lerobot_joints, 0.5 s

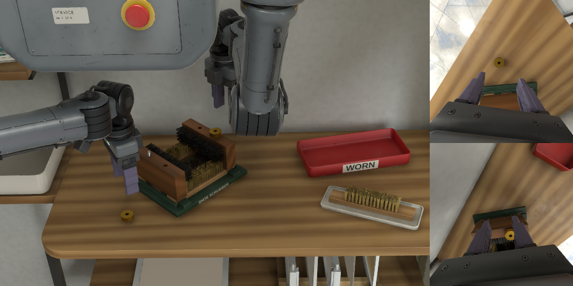R joints 5 -5 -5 91 -37 -98 -95, 438 -132 155, 0 0 -100, -67 -74 0, 43. L joints -18 18 -48 111 30 -86 -39, 210 83 104, 0 0 -100, 86 52 0, 65. Torso joints 604. Base. Camera -925 -237 985, 82 8 -57, 7 -100 -5
{"right_j1.pos": 4.6, "right_j2.pos": -5.5, "right_j3.pos": -4.9, "right_j4.pos": 91.2, "right_j5.pos": -37.3, "right_j6.pos": -98.1, "right_j7.pos": -95.2, "right_grip.pos": 46, "left_j1.pos": -17.6, "left_j2.pos": 17.8, "left_j3.pos": -48.3, "left_j4.pos": 111.3, "left_j5.pos": 30.5, "left_j6.pos": -86.1, "left_j7.pos": -38.7, "left_grip.pos": 69, "t1.pos": 604.3, "forward.pos": 0.0, "left.pos": 0.0, "turn_left.pos": 0.0}

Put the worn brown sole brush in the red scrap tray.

{"right_j1.pos": 4.6, "right_j2.pos": -5.4, "right_j3.pos": -4.9, "right_j4.pos": 91.1, "right_j5.pos": -37.3, "right_j6.pos": -98.0, "right_j7.pos": -95.2, "right_grip.pos": 46, "left_j1.pos": -5.7, "left_j2.pos": 17.1, "left_j3.pos": -59.9, "left_j4.pos": 110.1, "left_j5.pos": 54.1, "left_j6.pos": -94.2, "left_j7.pos": -1.0, "left_grip.pos": 74, "t1.pos": 604.9, "forward.pos": 0.0, "left.pos": 0.0, "turn_left.pos": 0.0}
